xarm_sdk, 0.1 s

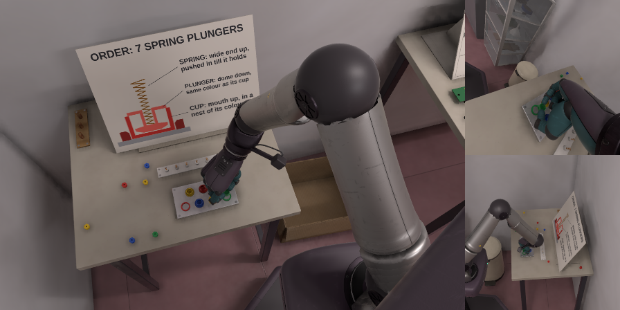R 342 274 32, 0 0 -100, -66 76 0, 5, tips 17 32 107, 18 59 108, 7 44 71, -10 41 62, -22 40 56. Base. Camera -7 271 898, 47 -3 -88, -10 -100 -2
arm.set_servo_cartesian([342.0, 274.1, 32.1, -179.9, -0.1, -139.1])
arm.set_gripper_position(41)
arm.move_thumb(17.4, 31.8, 106.5)
arm.move_index(18.1, 59.2, 108.1)
arm.move_middle(6.7, 43.7, 70.8)
arm.move_ring(-9.8, 41.0, 62.2)
arm.move_little(-21.6, 40.1, 56.3)
base.move(0.0, 0.0, 0.0)

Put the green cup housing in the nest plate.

arm.set_servo_cartesian([342.4, 274.0, 23.1, -179.9, -0.1, -139.1])
arm.set_gripper_position(28)
arm.move_thumb(17.4, 31.8, 105.8)
arm.move_index(18.0, 56.5, 106.7)
arm.move_middle(6.7, 43.7, 71.2)
arm.move_ring(-9.9, 41.2, 62.0)
arm.move_little(-21.3, 40.1, 56.3)
base.move(-0.2, -0.2, 0.0)
